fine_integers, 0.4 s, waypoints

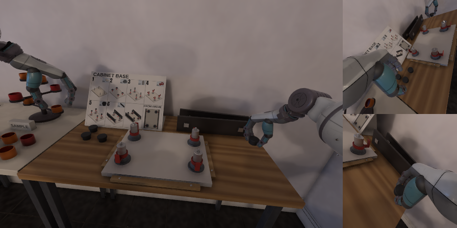R 950 -265 62, 0 1 -100, 76 65 0, 31, tips 21 33 152, 34 85 154, 8 83 153. L 610 456 219, 0 0 -100, -93 38 0, 52, tips 21 -22 153, 34 -94 155, 9 -94 155. Camera 282 -114 436, 85 32 -43, 38 -93 5
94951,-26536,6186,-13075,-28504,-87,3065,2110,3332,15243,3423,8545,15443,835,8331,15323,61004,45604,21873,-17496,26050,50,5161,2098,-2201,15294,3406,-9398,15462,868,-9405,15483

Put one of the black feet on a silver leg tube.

88014,-20035,10982,-11525,-29126,40,1635,2443,6080,14391,3168,6885,14991,840,7284,14976,60944,45556,21907,-17498,26039,54,5189,2114,-2274,15295,3402,-9407,15459,864,-9414,15479
